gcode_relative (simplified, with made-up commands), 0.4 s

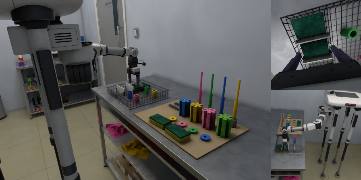R 710 380 69, 0 0 -100, 0 -100 0, 102. Base. Camera 66 -739 471, 47 81 -33, 85 -52 -5

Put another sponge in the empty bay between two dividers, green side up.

G91 G1 X-25.4 Y-82.8 Z16.0 A0.1 B-0.3 C0.7 S107.3
